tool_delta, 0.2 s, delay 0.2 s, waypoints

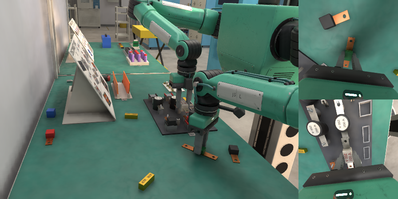R 146 367 873, 0 100 0, 97 0 22, 27. L 173 412 643, -1 100 0, -59 0 -81, 23. Base. Camera 1229, 2 38 93, 100 -4 0

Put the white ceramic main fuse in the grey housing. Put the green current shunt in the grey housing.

R499501522500500500473 L500501500500501500477 B500500500
